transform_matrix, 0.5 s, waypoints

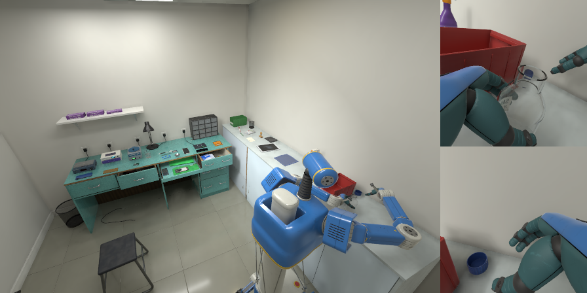R 748 -84 1004, 15 64 -76, 98 -16 6, 57, tips 14 11 124, 21 83 125, 4 83 125. L 571 -54 962, 62 -54 -57, -66 -75 -1, 61, tips 15 -9 125, 21 -84 125, 4 -85 125. Base. Camera -756 -513 2043, 42 78 -47, 87 -49 -4
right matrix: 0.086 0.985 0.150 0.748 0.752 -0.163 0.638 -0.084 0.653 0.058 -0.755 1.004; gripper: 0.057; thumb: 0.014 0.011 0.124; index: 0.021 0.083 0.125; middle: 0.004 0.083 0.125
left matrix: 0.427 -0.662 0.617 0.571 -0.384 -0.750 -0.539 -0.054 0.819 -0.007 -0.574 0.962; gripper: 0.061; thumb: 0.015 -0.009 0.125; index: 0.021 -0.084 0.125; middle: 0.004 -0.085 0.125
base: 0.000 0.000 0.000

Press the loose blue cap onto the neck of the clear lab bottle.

right matrix: 0.219 0.941 0.259 0.781 0.604 -0.339 0.721 -0.048 0.766 -0.001 -0.642 0.953; thumb: 0.015 0.011 0.124; index: 0.021 0.083 0.126
left matrix: 0.426 -0.662 0.617 0.571 -0.385 -0.750 -0.539 -0.054 0.819 -0.007 -0.574 0.962; gripper: 0.046; thumb: 0.018 -0.053 0.113; index: 0.020 -0.054 0.120; middle: 0.004 -0.067 0.121
